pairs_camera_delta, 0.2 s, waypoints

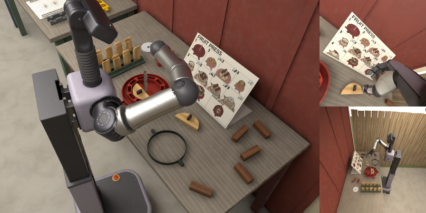R 79 -142 1377, -4 63 77, 95 -21 22, 27, tips 12 19 105, 19 59 106, 5 59 106, -9 34 55. Base. Camera 1245, 0 -64 -77

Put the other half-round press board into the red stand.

position x=+30 y=+12 z=-17 rotation rx=+0.0 ry=-12.5 rz=-15.2 grip=-1 thumb thumb_x=+0 thumb_y=+0 thumb_z=+0 index index_x=+0 index_y=+0 index_z=+0 middle middle_x=+0 middle_y=+0 middle_z=+0 ring ring_x=+0 ring_y=+0 ring_z=+0 | base forward=+1 left=-1 turn_left=+0.1
